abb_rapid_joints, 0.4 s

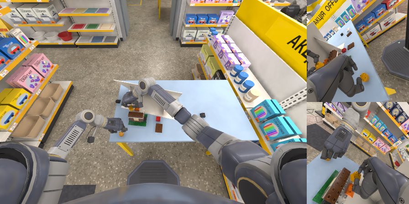R joints -12 44 -38 60 51 -69 -46, 476 146 899, 0 0 -100, 6 100 0, 8, tips 18 30 107, 18 62 108, 6 45 63, -10 43 56, -22 42 51. L joints 93 40 -107 92 75 -71 -80, 341 216 817, 0 0 -100, -12 99 0, 13, tips 17 -27 106, 17 -67 108, 6 -44 74, -10 -41 66, -22 -39 60. Torso joints 663. Base. Head 0 56. Camera 104 2 1512, 56 0 -83, 0 -100 0
T_ROB_R: MoveAbsJ [-11.9,43.9,-37.8,59.8,51.0,-69.3,-46.1], vmax, fine, tool0;
T_ROB_R: g_MoveTo 8.0;
T_ROB_R: Set_thumb [17.9,30.5,107.1];
T_ROB_R: Set_index [17.9,61.8,108.1];
T_ROB_R: Set_middle [6.2,45.2,62.9];
T_ROB_R: Set_ring [-10.1,42.8,55.9];
T_ROB_R: Set_little [-21.8,41.6,50.9];
T_ROB_L: MoveAbsJ [92.9,39.7,-107.3,92.5,75.2,-71.3,-80.4], vmax, fine, tool0;
T_ROB_L: g_MoveTo 12.8;
T_ROB_L: Set_thumb [17.0,-27.4,106.2];
T_ROB_L: Set_index [17.4,-66.6,107.6];
T_ROB_L: Set_middle [6.3,-43.8,74.4];
T_ROB_L: Set_ring [-9.6,-40.6,66.1];
T_ROB_L: Set_little [-21.5,-39.1,60.1];
Set_torso [662.8];
Set_base [0.0,0.0,0.0];
Set_head [0.1,56.0];

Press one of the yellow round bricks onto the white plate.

T_ROB_R: MoveAbsJ [-12.1,42.6,-37.8,57.6,51.3,-67.1,-48.7], vmax, fine, tool0;
T_ROB_R: g_MoveTo 0.0;
T_ROB_R: Set_thumb [18.0,34.5,105.0];
T_ROB_R: Set_index [18.9,56.7,105.4];
T_ROB_R: Set_middle [6.2,44.4,63.6];
T_ROB_R: Set_ring [-10.6,42.3,56.3];
T_ROB_R: Set_little [-21.3,41.1,51.4];
T_ROB_L: g_MoveTo 13.0;
T_ROB_L: Set_thumb [17.2,-26.9,106.3];
T_ROB_L: Set_index [16.8,-66.3,107.7];
T_ROB_L: Set_middle [6.3,-43.8,74.5];
T_ROB_L: Set_ring [-9.7,-40.6,66.1];
T_ROB_L: Set_little [-21.4,-39.1,60.2];
